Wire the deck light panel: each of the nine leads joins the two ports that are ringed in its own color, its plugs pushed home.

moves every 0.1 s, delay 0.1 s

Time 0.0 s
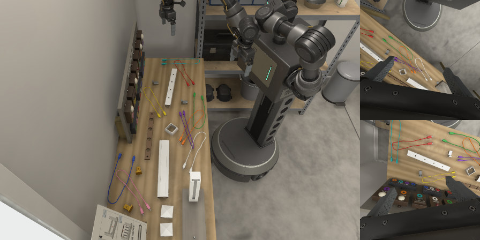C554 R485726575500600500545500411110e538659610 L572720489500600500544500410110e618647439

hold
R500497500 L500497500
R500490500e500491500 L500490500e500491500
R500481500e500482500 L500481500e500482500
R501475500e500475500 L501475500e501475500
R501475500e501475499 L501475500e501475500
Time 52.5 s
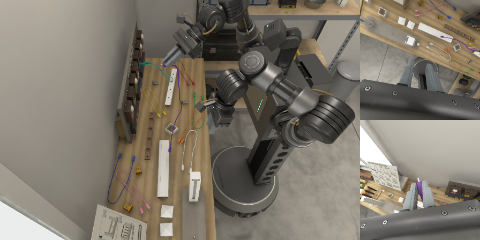C554 R487659429427557462454500589012e554633513 L526694384480598496485500599027e593637351

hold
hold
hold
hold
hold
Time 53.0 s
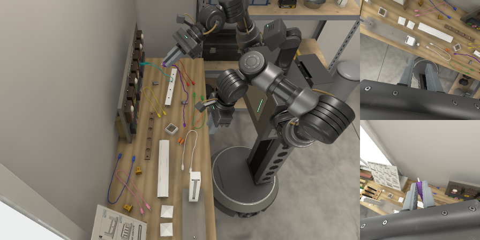C554 R487659429427557462454500589012e554633513 L526694384480598496485500599027e593637351

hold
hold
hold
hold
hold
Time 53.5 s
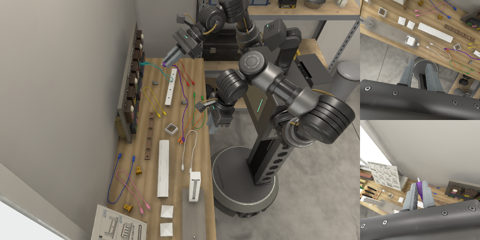C554 R487659429427557462454500589012e554633513 L526694384480598496485500599027e593637351

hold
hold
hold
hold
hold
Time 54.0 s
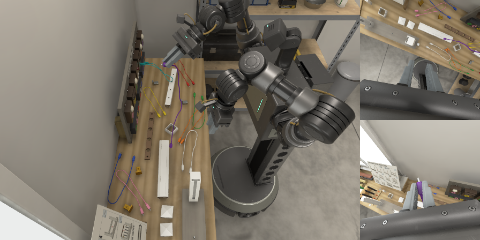C554 R487659429427557462454500589012e554633513 L526694384480598496485500599027e593637351

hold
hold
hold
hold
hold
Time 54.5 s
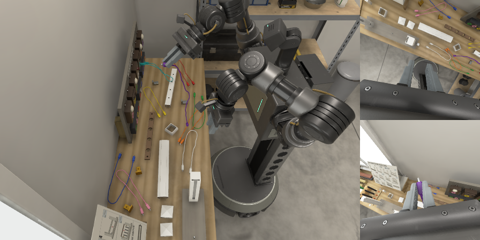C554 R487659429427557462454500589012e554633513 L526694384480598496485500599027e593637351

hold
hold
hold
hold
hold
